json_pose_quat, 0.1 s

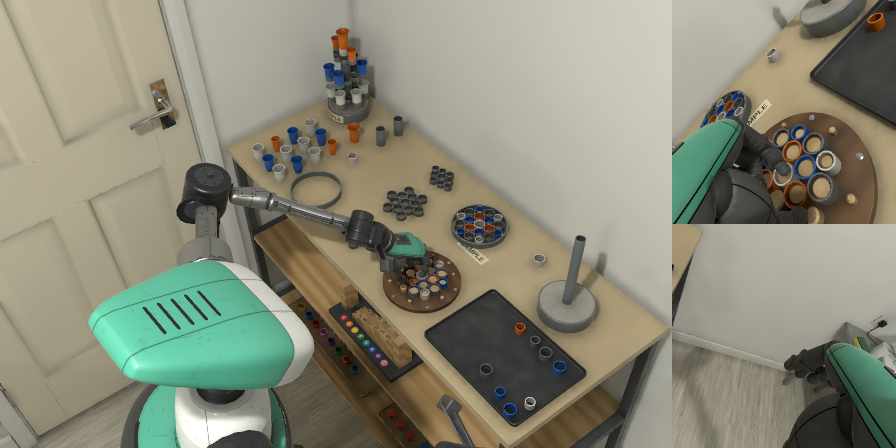R 454 -229 262, 0 0 -100, 100 0 0, 96, tips 15 -12 123, 21 106 124, 4 106 125, -13 107 122, -28 104 102. L 487 415 44, 5 -1 -100, -99 -11 -5, 21, tips 15 -22 125, 15 -70 126, 7 -45 65, -10 -41 58, -22 -41 53. Base. Camera 154 -680 1395, 11 69 -71, 97 -23 -8
{"right": {"position": [0.454, -0.229, 0.262], "rotation": [0.000, -0.707, -0.707, 0.000], "gripper": 0.096, "thumb": [0.015, -0.012, 0.123], "index": [0.021, 0.106, 0.124], "middle": [0.004, 0.106, 0.125], "ring": [-0.013, 0.107, 0.122], "little": [-0.028, 0.104, 0.102]}, "left": {"position": [0.487, 0.415, 0.044], "rotation": [0.011, -0.743, 0.669, -0.022], "gripper": 0.021, "thumb": [0.015, -0.022, 0.125], "index": [0.015, -0.070, 0.126], "middle": [0.007, -0.045, 0.065], "ring": [-0.010, -0.041, 0.058], "little": [-0.022, -0.041, 0.053]}, "base": [0.000, 0.000, 0.000]}

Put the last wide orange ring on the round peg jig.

{"left": {"position": [0.496, 0.405, 0.056], "gripper": 0.027, "thumb": [0.015, -0.018, 0.125], "index": [0.015, -0.076, 0.126], "middle": [0.006, -0.045, 0.072], "ring": [-0.010, -0.041, 0.061], "little": [-0.022, -0.039, 0.057]}}
